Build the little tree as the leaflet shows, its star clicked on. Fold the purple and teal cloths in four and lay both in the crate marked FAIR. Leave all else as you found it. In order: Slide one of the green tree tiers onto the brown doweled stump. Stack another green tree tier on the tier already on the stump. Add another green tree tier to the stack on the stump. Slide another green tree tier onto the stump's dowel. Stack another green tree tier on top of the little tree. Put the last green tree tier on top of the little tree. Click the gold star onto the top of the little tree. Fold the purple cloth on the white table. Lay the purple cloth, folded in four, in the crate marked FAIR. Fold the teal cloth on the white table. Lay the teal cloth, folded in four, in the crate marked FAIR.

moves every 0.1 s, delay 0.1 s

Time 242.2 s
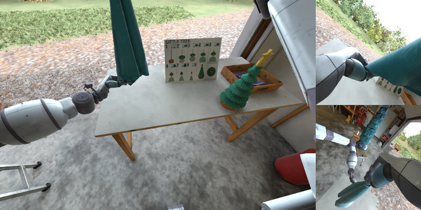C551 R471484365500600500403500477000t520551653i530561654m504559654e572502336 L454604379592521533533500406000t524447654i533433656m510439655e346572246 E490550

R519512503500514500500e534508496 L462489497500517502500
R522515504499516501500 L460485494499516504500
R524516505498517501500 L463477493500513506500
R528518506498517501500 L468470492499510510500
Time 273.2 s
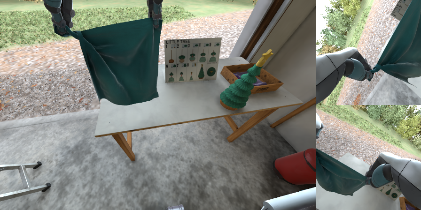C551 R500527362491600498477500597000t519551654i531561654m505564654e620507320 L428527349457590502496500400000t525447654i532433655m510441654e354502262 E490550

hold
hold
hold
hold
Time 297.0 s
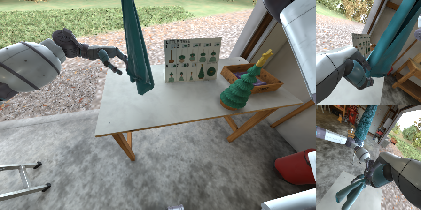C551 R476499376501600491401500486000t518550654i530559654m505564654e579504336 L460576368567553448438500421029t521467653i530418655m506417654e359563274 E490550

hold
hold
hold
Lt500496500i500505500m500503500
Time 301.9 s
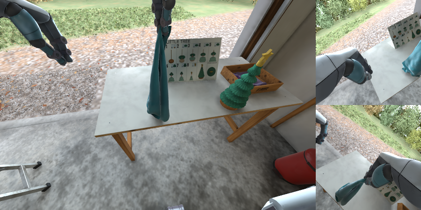C551 R507530342499600499467500595000t519550654i530560654m505564654e629500311 L427539327511599498510496401000t520449652i531435655m505436655e337522233 E490550

R507515487500515499500e498492498 L494484486502493510500e503484503
R505511490500512499500 L495488489501495508500
R504507492500509499500 L496490492501496506500
R502504495 L498495496500498504500
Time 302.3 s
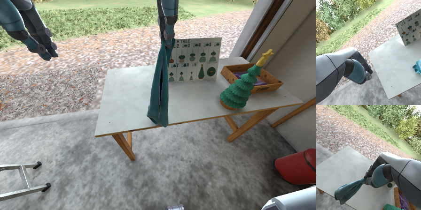C551 R510534338500600500482500598000t519550654i530560654m505564654e629498310 L425534324501600501518500402000t520449652i531435655m505436655e338517234 E490550

hold
hold
L500500500
hold
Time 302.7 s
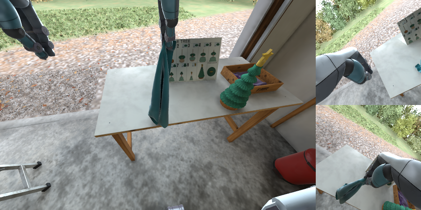C551 R510534338500600500482500598000t519550654i530560654m505564654e629498310 L425534323500600500517500402000t520449652i531435655m505436655e338517234 E490550

hold
R500500500
hold
hold
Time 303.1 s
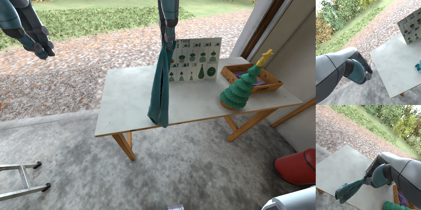C551 R510534338500600500482500598000t519550654i530560654m505564654e629498310 L425534323500600500517500402000t520449652i531435655m505436655e338517234 E490550

hold
hold
R500500500501501500500
hold
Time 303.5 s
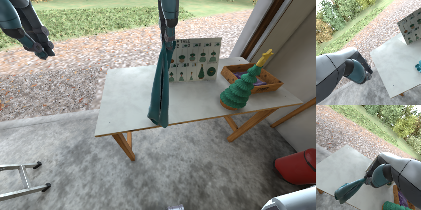C551 R510534338500600500483500598000t519550654i530560654m505564654e629498310 L425534323500600500517500402000t520449652i531435655m505436655e338517234 E490550

Li500502499
hold
Lt501497500
hold
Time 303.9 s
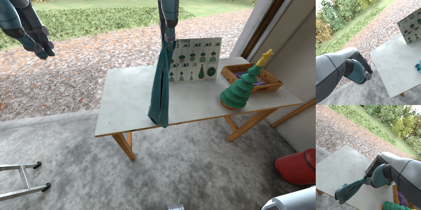C551 R510534338500600501483499599000t519550654i530560654m505564654e629498310 L425534323500600500517500402000t520449652i531435654m505436655e338517234 E490550

hold
hold
Li499502500
hold
Lt501498499
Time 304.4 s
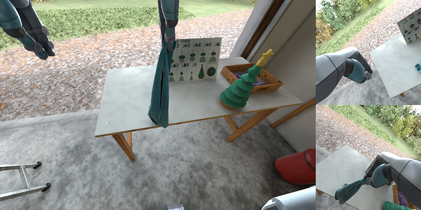C551 R510534338500600501483499599000t519550654i530560654m505564654e629498310 L425534323500600500517500402000t520448653i530435655m505436655e338517234 E490550

Lt501499499i500502499
hold
Lt501497499i500502499
hold
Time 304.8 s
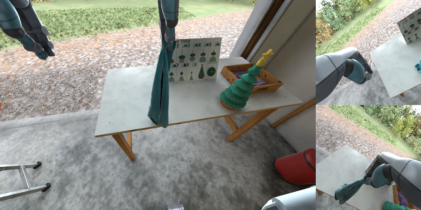C551 R510534338500600501483499599000t519550654i530560654m505564654e629498310 L425534323500600500517500402000t520449652i531435655m505436655e338517234 E490550

hold
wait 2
L502503504500503499500t501498500i500501500m500499500
L505507509499506498500t501506501i500493501m500492500
L508512514499509496500t501515501i501485501m500482502
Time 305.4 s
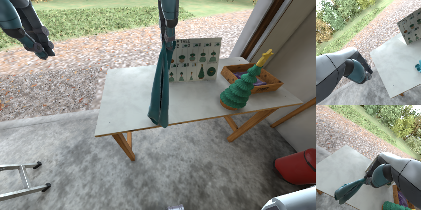C551 R510534338500600501483499599000t519550654i530560654m505564654e628498311 L426535325501600499513499401000t520449653i531434655m505434655e338518235 E490550

L510516517498512495500t501518500i500483500m500486499
L513520521498515495500t501513500i499489499m500489499
L515522523498517494500i499495499
L516523525498518493500
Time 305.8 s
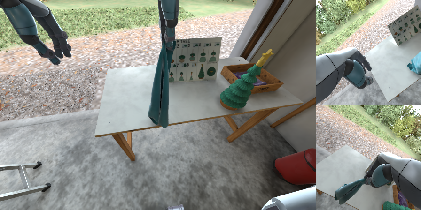C551 R510534338500600501483499599000t519550654i530560654m505564654e629498310 L431542332507600495494496400029t521467653i530418655m505417654e339522239 E490550

L515523526498518492500
L516524527498518493500e505512518
L516524527498518493500e505512518
R500500500 L517524526498519493500
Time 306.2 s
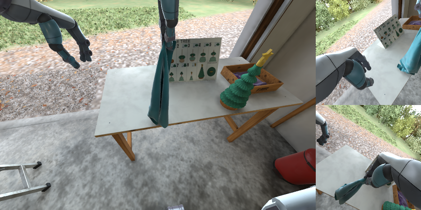C551 R510534338500600501483499599000t519550654i530560654m505564654e629498310 L437550341514598490472494404030t521467653i530417654m505416654e341527246 E490550

L517524526498519492500
L516524527498518492500
L516524527498518493500
L517524526498518493500
